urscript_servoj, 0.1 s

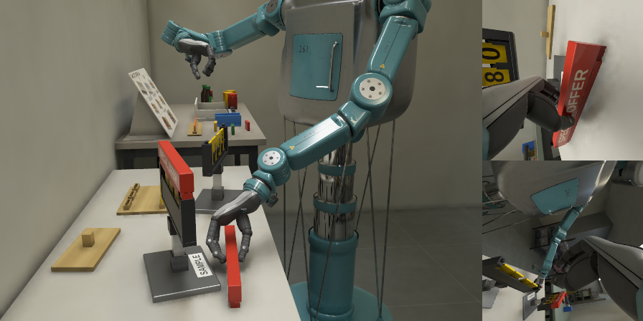R joints 30 67 -26 111 131 -68 -104, 380 -215 1133, 34 54 -77, -47 81 36, 18, tips 15 31 124, 21 63 125, 4 64 126. L joints 40 14 -53 41 -19 -27 21, 613 260 791, 36 55 -75, -84 54 0, 22, tips 15 -27 125, 21 -64 125, 4 -64 126. Torso joints 420. Base. Camera 1072 930 1216, -57 -78 -26, -81 59 -1
servoj([0.5212, 1.1709, -0.4547, 1.9346, 2.2935, -1.1861, -1.8071]) # right
rq_move(208) # right
set_thumb([0.015, 0.031, 0.124]) # right
set_index([0.021, 0.063, 0.125]) # right
set_middle([0.004, 0.064, 0.126]) # right
servoj([0.6940, 0.2376, -0.9164, 0.7191, -0.3374, -0.4786, 0.3725]) # left
rq_move(196) # left
set_thumb([0.015, -0.027, 0.125]) # left
set_index([0.021, -0.064, 0.125]) # left
set_middle([0.004, -0.064, 0.126]) # left
set_torso([0.420])
set_base([0.000, 0.000, 0.0000])

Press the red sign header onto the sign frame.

rq_move(207) # right
set_middle([0.004, 0.063, 0.126]) # right
rq_move(244) # left
set_thumb([0.017, -0.050, 0.117]) # left
set_index([0.021, -0.053, 0.121]) # left
set_middle([0.005, -0.056, 0.122]) # left
set_base([0.000, 0.000, -0.0002])
